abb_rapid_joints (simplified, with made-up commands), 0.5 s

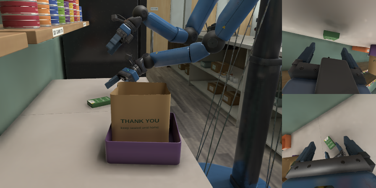R joints -20 23 94 0 -73 -150, 674 1 233, 66 24 -71, -4 -93 -36, 94. L joints -29 23 55 -64 -54 -95, 670 70 66, 79 40 -47, -45 89 0, 90. Torso joints 832. Camera 672 1086 374, -12 -94 -32, -99 13 0
T_ROB_R: MoveAbsJ [-20.1,23.1,94.5,-0.1,-72.6,-149.6], v10, fine, tool0;
T_ROB_R: g_MoveTo 94.0;
T_ROB_L: MoveAbsJ [-29.5,22.6,55.0,-64.3,-54.5,-94.6], v10, fine, tool0;
T_ROB_L: g_MoveTo 89.8;
Set_torso [831.8];

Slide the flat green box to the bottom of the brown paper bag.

T_ROB_R: MoveAbsJ [-20.0,23.3,94.1,0.0,-72.5,-149.6], v10, fine, tool0;
T_ROB_L: MoveAbsJ [-28.5,24.9,48.7,-66.9,-52.0,-90.8], v60, fine, tool0;
